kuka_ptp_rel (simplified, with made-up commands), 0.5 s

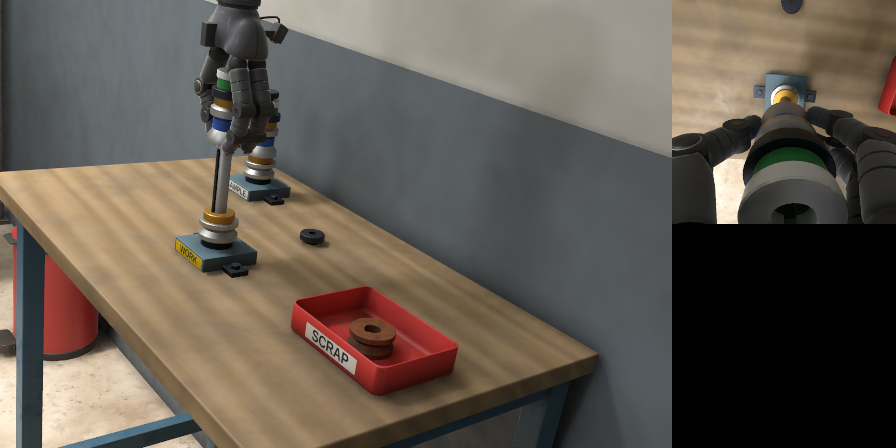R joints 133 1 -115 85 -70 44 -106, 742 165 192, 0 0 -100, 17 -99 0, 45, tips 0 -34 176, 15 34 178, -15 34 178. Torso joints 448. Camera 303 -885 497, 49 80 -35, 87 -47 14

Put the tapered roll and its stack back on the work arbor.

PTP_REL {A1 -0.82, A2 0.20, A3 0.01, A4 0.61, A5 0.49, A6 -1.04, A7 0.62}
GRIP(30.0)
